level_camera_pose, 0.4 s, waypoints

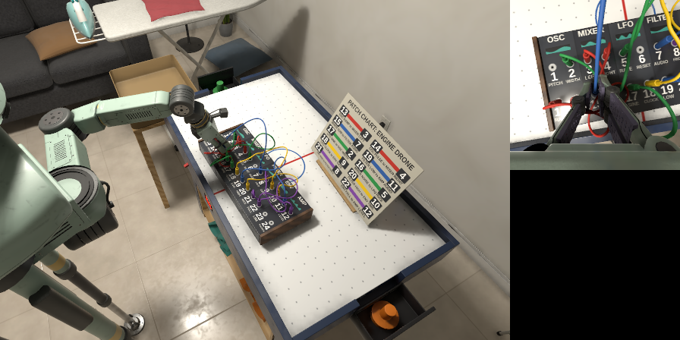R -102 811 759, 42 90 14, 32 0 -95, 11. Base. Camera 1660, 0 78 63, 100 0 0
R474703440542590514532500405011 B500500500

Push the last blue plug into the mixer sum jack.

R473703439536593512532500405008
